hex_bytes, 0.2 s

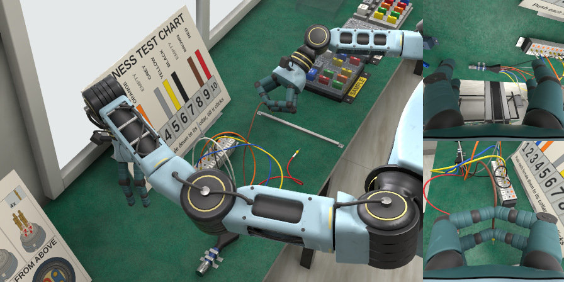R 153 1009 1139, -58 57 -59, -73 -4 68, 0, tips 19 -4 109, 19 6 109, -19 5 108, -19 -6 108. L -114 948 858, 33 94 -4, 33 -8 94, 112, tips 19 66 131, 19 -66 131, -19 -66 131, -19 66 131. Base. Camera 1121, 1 70 71, 100 -1 0

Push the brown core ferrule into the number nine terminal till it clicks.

88487F8D07BC9B1831FFF800800800800800800800800800800800800800800800800800800000800800800800800800800800800800800800800800800
